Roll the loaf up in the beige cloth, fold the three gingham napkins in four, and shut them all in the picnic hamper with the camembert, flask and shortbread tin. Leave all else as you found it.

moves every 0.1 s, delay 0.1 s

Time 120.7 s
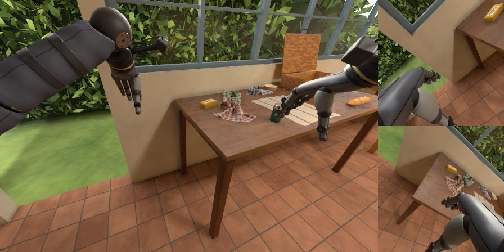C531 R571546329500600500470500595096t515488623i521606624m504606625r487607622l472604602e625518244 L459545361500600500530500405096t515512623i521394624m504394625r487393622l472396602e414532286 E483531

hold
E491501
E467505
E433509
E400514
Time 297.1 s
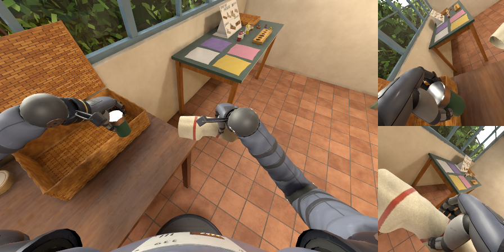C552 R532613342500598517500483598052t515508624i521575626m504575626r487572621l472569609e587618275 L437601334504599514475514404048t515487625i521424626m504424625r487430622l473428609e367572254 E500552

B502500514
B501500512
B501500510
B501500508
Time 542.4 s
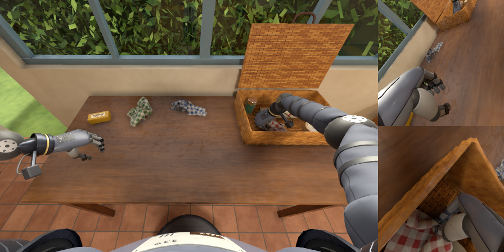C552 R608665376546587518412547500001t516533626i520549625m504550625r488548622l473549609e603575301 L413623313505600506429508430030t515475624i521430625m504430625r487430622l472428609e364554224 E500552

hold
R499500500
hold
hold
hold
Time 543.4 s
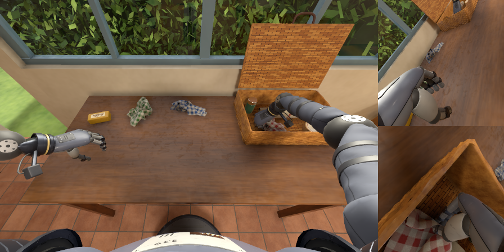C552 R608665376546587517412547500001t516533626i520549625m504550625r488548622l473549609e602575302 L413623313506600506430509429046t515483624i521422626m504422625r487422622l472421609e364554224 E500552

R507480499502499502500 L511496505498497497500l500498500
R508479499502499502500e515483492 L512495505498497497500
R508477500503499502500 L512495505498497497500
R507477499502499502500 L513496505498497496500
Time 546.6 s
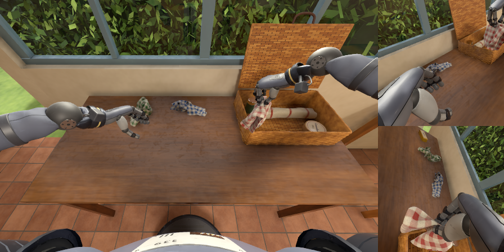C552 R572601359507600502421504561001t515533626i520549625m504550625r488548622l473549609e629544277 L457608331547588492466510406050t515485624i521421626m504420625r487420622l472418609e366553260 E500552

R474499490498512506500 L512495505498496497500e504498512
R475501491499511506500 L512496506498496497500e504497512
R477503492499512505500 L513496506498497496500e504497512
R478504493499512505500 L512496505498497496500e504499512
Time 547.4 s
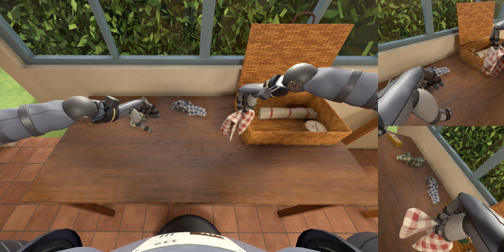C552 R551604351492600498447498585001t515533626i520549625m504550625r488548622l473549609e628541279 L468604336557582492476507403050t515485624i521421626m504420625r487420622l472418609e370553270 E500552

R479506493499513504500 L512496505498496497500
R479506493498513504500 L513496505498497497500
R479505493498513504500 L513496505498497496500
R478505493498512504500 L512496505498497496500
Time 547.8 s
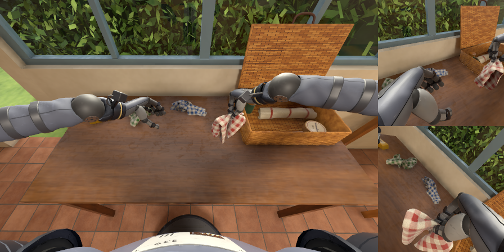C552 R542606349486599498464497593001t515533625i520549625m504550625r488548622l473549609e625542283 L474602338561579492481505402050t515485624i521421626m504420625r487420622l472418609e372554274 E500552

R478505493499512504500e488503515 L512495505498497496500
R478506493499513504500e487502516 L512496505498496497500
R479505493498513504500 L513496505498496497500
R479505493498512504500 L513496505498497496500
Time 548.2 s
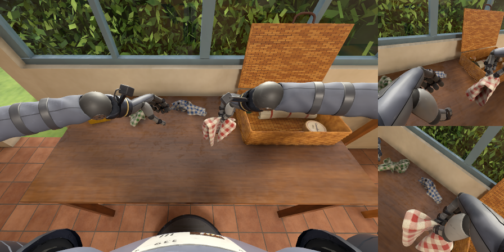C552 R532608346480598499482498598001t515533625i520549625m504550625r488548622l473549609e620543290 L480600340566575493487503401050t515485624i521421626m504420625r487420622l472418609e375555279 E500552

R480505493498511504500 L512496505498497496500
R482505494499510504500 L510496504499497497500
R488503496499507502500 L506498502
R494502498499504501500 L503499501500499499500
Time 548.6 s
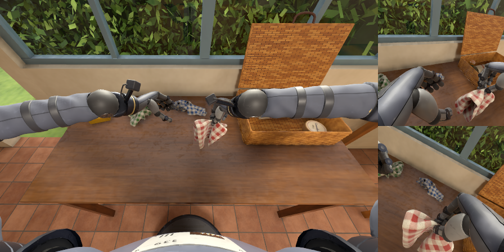C552 R524610343475597500498499600001t514533625i520549625m504550625r488548622l473549609e614546296 L484598342570571494491501400050t515485624i521421626m504420625r487420622l472418609e377557283 E500552

R498500499
L501499500
hold
R500500500
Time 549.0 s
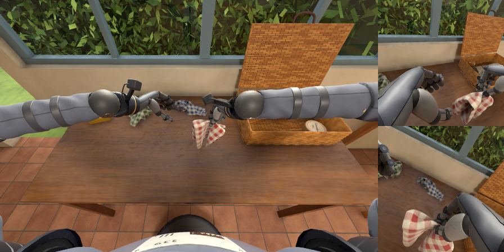C552 R523610343474597500500500600001t514533625i520549625m504550625r488548622l473549609e613546298 L485598343570571495492501400050t515485624i521421626m504420625r487420622l472418609e378557283 E500552

hold
hold
hold
hold
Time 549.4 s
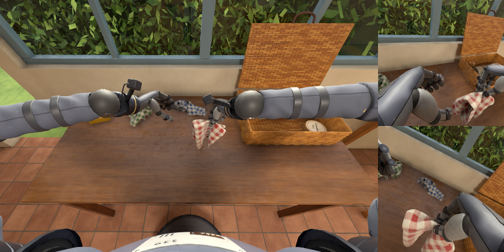C552 R523610343474597500500500600001t514533625i520549625m504550625r488548622l473549609e613546298 L485598343570571495492501400050t515485624i521421626m504420625r487420622l472418609e378557283 E500552

hold
hold
hold
hold
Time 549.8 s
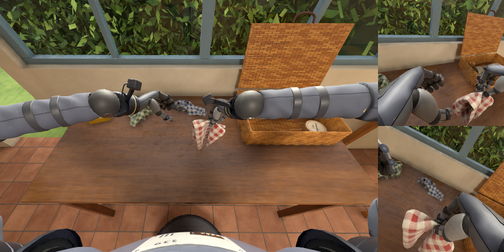C552 R523610343474597500500500600001t514533625i520549625m504550625r488548622l473549609e613546298 L485598343570571495492501400050t515485624i521421626m504420625r487420622l472418609e378557283 E500552

hold
hold
hold
hold
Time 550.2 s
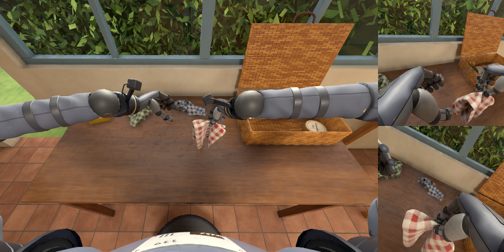C552 R523610343474597500500500600001t514533625i520549625m504550625r488548622l473549609e613546298 L485598343570571495492501400050t515485624i521421626m504420625r487420622l472418609e378557283 E500552

hold
hold
hold
hold
L501500499t500503500i500497500m500497500r500497500l500497500
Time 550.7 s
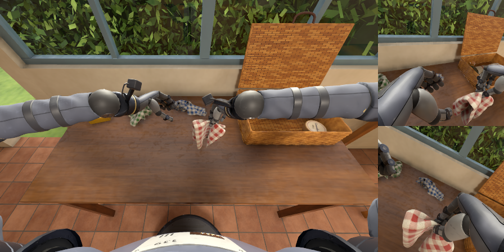C552 R523610343474597500500500600001t514533625i520549625m504550625r488548622l473549609e613546298 L485598343570571495492501400050t515485624i521421626m504420625r487420622l472418609e378557283 E500552

L502501498501499500500
L506504495502496501500
L510504493504494501500
L513503491506493501500e508515507
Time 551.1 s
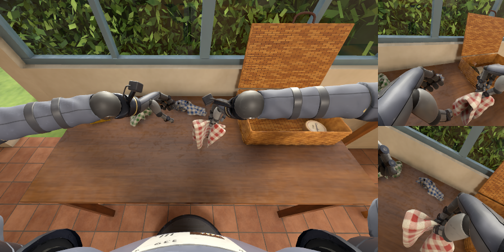C552 R523610343474597500500500600001t514533625i520549625m504550625r488548622l473549609e613546298 L486599342570572497494502400055t515488624i521418626m504418625r487418622l472415609e378559284 E500552

L513504491507492501500e509516508
L514505491508491500500
L514505491507491500500
L514504491507491501500
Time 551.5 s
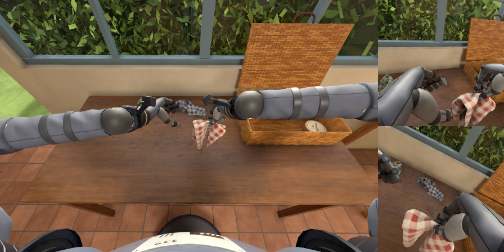C552 R523611343474597500500500600001t514533625i520549625m504550625r488548622l473549609e613546298 L491601339568572513506512401056t515488624i521418626m504418625r487417622l472415609e382567287 E500552

L514505490507492501500
L514505490507492500500
L514505491507492501500
L514505491506492501500
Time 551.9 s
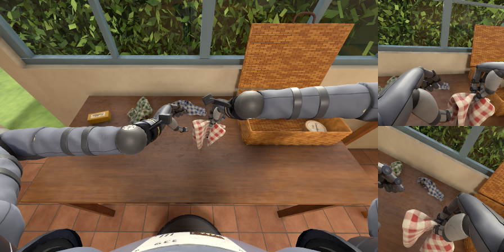C552 R523611343474597500500500600001t514533625i520549625m504550625r488548622l473549609e613546298 L497602335565570528518522404056t515488624i521418626m504417625r487417622l472415609e390577292 E500552

L514506492506492500500e527520512
L512506495505494500500
L510506499503497501500
L508507502
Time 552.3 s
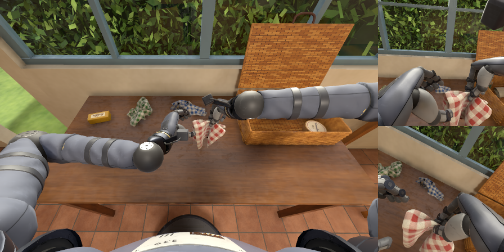C552 R523611343474597500500500600001t514533625i520549625m504550625r488548622l473549609e613546298 L503605333561567541528530409056t515488624i521418626m504418625r487417622l472415609e400585297 E500552

L506508504500499500500
L506508504
L506507504
L507507505
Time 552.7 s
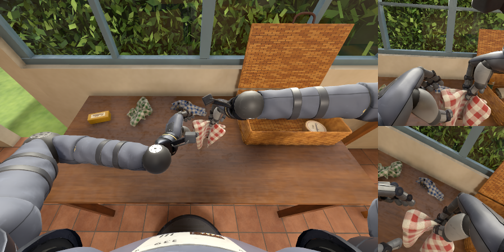C552 R523611343474597500500500600001t514533625i520549625m504550625r488548622l473549609e613546298 L505608334560567543529531410056t515488624i521418626m504418625r487417622l472415609e404588298 E500552

L507507505
L506507504
L505506503
L503504502
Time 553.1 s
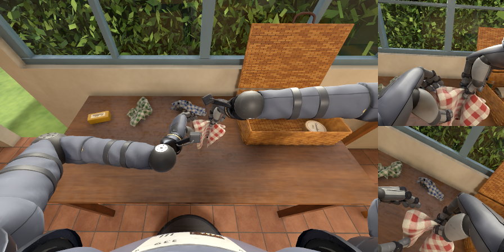C552 R523611343474597500500500600001t514533625i520549625m504550625r488548622l473549609e613546298 L509611336560567543529531410056t515488624i521418626m504418625r487417622l472415609e407590298 E500552

L502502501
hold
hold
hold
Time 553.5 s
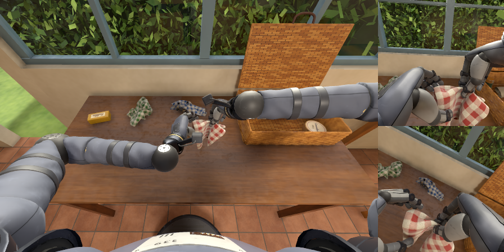C552 R523611343474597500500500600001t514533625i520549625m504550625r488548622l473549609e613546298 L510612337560567543529531410056t515488624i521418626m504418625r487417622l472415609e408591298 E500552

Lt500494500i500505500m500505500r500505500l500506500
hold
Li500505500m500505500r500505500l500506500
Lt500496500i500505500m500505500r500505500l500506500
Lt500496500i500505500m500505500r500505500l500506500
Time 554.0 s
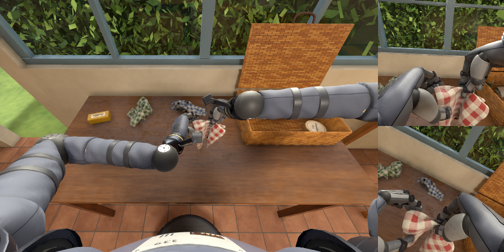C552 R523611343474597500500500600001t514533625i520549625m504550625r488548622l473549609e613546298 L510612337560567543529531410046t515483624i521423626m504422625r487422622l472421609e408591298 E500552

Li500506500m500505500r500506500l500506500
Lt500496500i500506500m500505500r500506500l500506500
Lt500496500i500506500m500505500r500506500l500505500
Lt500496500i500506500m500505500r500506500l500505500
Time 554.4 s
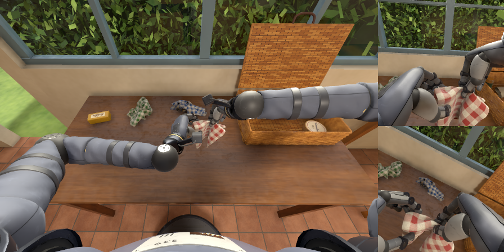C552 R523611343474597500500500600001t514533625i520549625m504550625r488548622l473549609e613546298 L510612337560567543529531410033t515478624i521431626m504430625r487430622l472430609e408591298 E500552

Lt500496500i500506500m500505500r500506500l500505500
Lt500495500i500506500m500505500r500506500l501505500
Lt500495500i500506500m500506500r500506500l501505500
Lt500495500i500506500m500506500r500506500l500505500
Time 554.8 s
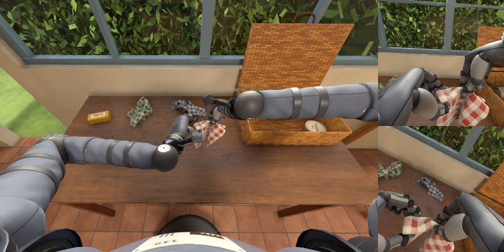C552 R523611343474597500500500600001t514533625i520549625m504550625r488548622l473549609e613546298 L510612337560567543529531410021t515473625i521438626m504436626r487438622l472436609e408591298 E500552

Lt500495500i500506500m500506500r500506500l500505500
Lt500495500i500506500m500506500r500506500l500505500
Lt500495500i500507500m500506500r500506499l500505500
Lt500495500i500507499m500506500r500506499l500505500
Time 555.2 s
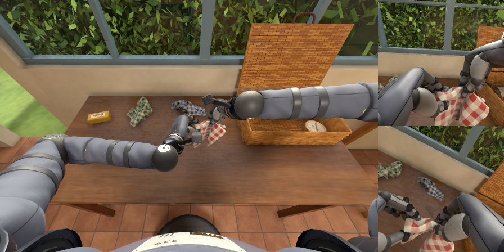C552 R523611343474597500500500600001t514533625i520549625m504550625r488548622l473549609e613546298 L510612337560567543529531410008t515467625i521445626m504444626r487446622l472443609e408591298 E500552

Lt500494500i500507498m500506500r500506500l500505500
Lt500494499m500506499r500505500l500505500
Lt500492499m500506499l500504500
Lt500492498m501503499
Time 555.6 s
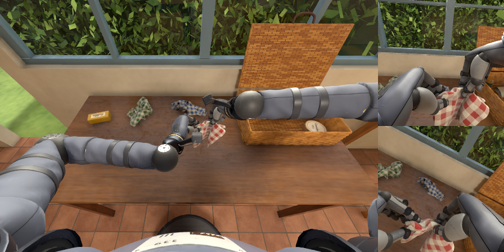C552 R523611343474597500500500600001t514533625i520549625m504550625r488548622l473549609e613546298 L510612337560567543529531410001t515465625i522449626m503450626r487452622l472449609e408591298 E500552

Lt501482494i498510496m501505497
Lt503472488i498516493m501508495
Lt503470487i498517493m501509495
L499500500
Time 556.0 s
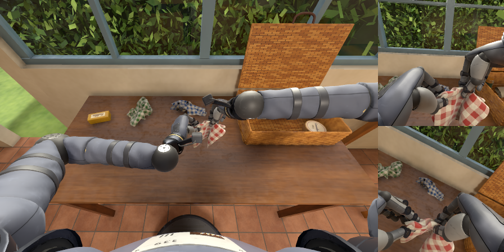C552 R523611343474597500500500600001t514533625i520549625m504550625r488548622l473549609e613546298 L510612337560567543529531410000t514463625i518448626m504450626r487453621l472451609e408591298 E500552

hold
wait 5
L499499500
Le499496502
hold
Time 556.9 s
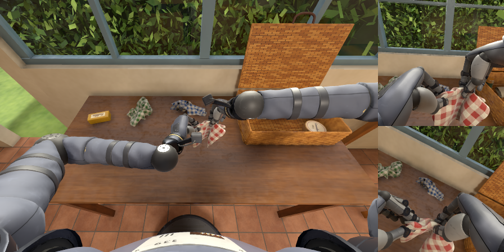C552 R523611343474597500500500600001t514533625i520549625m504550625r488548622l473549609e613546298 L509612337560567543529531410000t515463625i520449626m505450626r487453621l472451609e408591298 E500552

hold
L500500500
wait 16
Rt502518494i500491496
Rt502515495i500493497m500497498
Rt501513497i500494498m500497499
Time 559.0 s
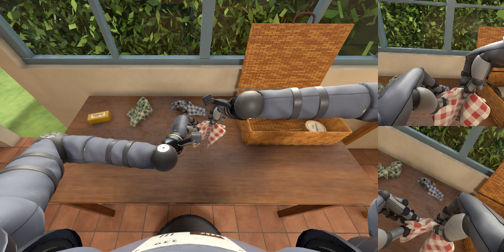C552 R523611343474597500500500600001t514533625i520549625m504550625r488548622l473549609e613546298 L509612337560567543529531410000t515463625i520449626m505450626r487453621l472451609e407590299 E500552

Rt501512497m500498499
R502500500500499500500t501511497i500496498
R504500499500497500500m500498499
R506500499500496500500t501510498i500496499
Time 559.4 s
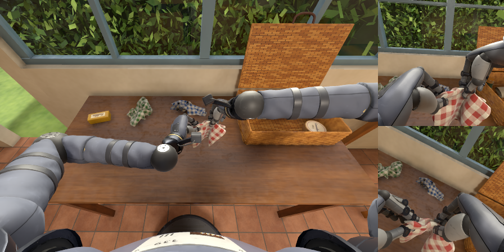C552 R523611343474597500499500600002t514532626i521549625m504550625r488548622l473549609e613546297 L509612337560567543529531410000t515463625i520449626m505450626r487453621l472451609e407590299 E500552

R506500500500496500500t501510498
R506500500500497500500
R506500500500497500500
R507501500500496500500
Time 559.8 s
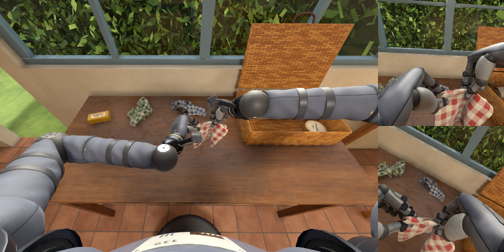C552 R525611342474597498494500600002t516532626i522549625m504550625r488548622l473549609e615546295 L509612337560567543529531410000t515463625i520449626m505450626r487453621l472451609e408590299 E500552

R507501500500496500500t499508498
R507500500500497500500
R507500501501497500500
hold
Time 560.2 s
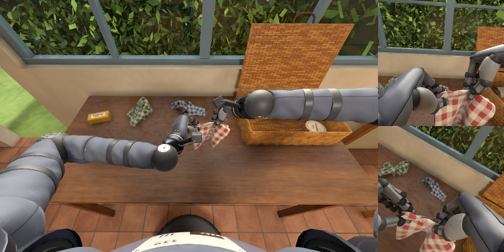C552 R527611342474596497488500599002t517533626i522550626m504550625r488548622l473549609e618546292 L510612337560567543529531410000t515463625i520449626m505450626r487453621l472451609e408590299 E500552

hold
R502500500
hold
hold
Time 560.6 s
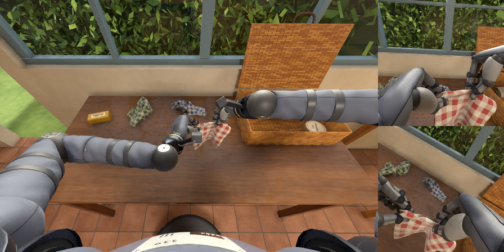C552 R528611342474596497486499599002t516533626i522550625m504550625r488548622l473549609e619546291 L510612337560567543529531410000t515463625i520449626m505450626r487453621l472451609e408590299 E500552

hold
hold
hold
hold
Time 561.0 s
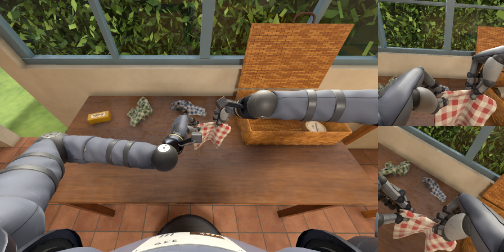C552 R529611342474596497486499599002t517533626i522550625m504550625r488548622l473549609e619546291 L510612337560567543529531410000t515463625i520449626m505450626r487453621l472451609e408590299 E500552

hold
hold
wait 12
R503500501500499499500
R505500501
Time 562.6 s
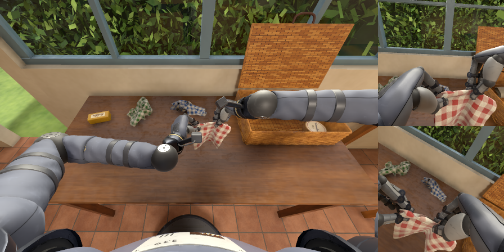C552 R529611342474596497486499599002t517533626i522550625m504550625r488548622l473549609e619546291 L510612337560567543529531410000t515463625i520449626m505450626r487453621l472451609e408590299 E500552

R506500501500499500500
R506500501499498500500
R506501501
R505500501500499500500
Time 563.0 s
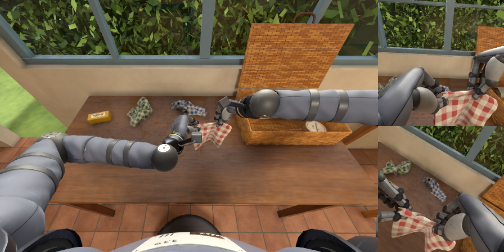C552 R530611342474596496484500599001t516533626i522550625m504549625r488548622l473549609e620546290 L510612337560567543529531410000t515463625i520449626m505450626r487453621l472451609e408590299 E500552

R505500501500499500500i499496499
R505500501500498499500
Re502497498
hold
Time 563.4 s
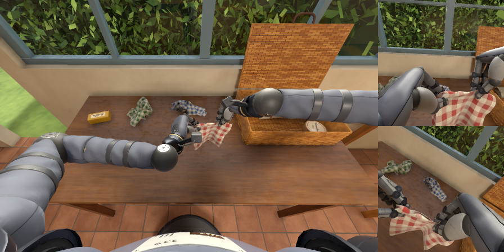C552 R532611342474597495481500598000t516535625i522549625m504549625r488548622l473549609e621546289 L509612337560567543529531410000t515463625i520449626m505450626r487453621l472451609e408590299 E500552

Rm500499500
hold
hold
hold
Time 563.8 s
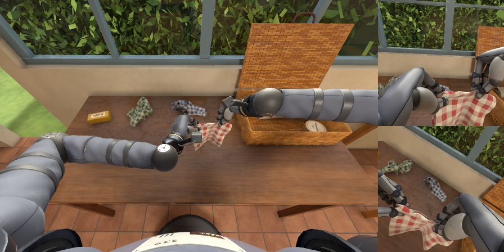C552 R532611342475597495481500598000t516535625i522548625m504549626r488548622l473549609e621545288 L510612337560567543529531410000t515463625i520449626m505450626r487453621l472451609e408590299 E500552

hold
hold
hold
hold
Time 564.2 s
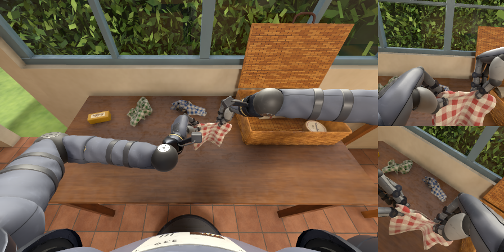C552 R532611342475597495481500598000t516535625i522548625m504549626r488548622l473549609e621545288 L510612337560567543529531410000t515463625i520449626m505450626r487453621l472451609e408590299 E500552

hold
hold
hold
R503500501
